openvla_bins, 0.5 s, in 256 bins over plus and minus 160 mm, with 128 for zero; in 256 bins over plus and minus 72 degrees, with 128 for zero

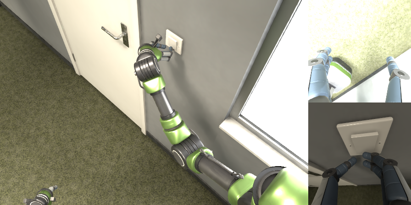R 49 -223 1169, 56 -29 78, 74 59 -32, 13, tips 0 -15 146, 12 15 146, -12 15 146. L -462 462 1276, -4 48 87, 0 -88 48, 126, tips 0 75 145, 12 -74 147, -12 -74 147. Camera 2047, 0 -52 -85

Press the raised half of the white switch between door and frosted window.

118 140 115 128 128 128 106 128 111 128 128 148 129 128 146 128 129 127 129 128 128 128 255 128 128 128 128 128 128 128 128 128
